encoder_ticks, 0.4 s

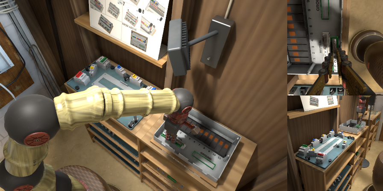R joints 33 -2 22 97 2 62 -121, 457 -262 115, 3 2 -100, -100 4 -3, 9. Torso joints 12. Base. Camera 65 -386 919, 51 35 -79, 55 -84 -1
2419,2021,2303,3147,2069,2758,670,9,12,0,0,2048

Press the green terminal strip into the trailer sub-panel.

2500,2135,2292,3039,2055,2764,611,0,12,0,0,2048
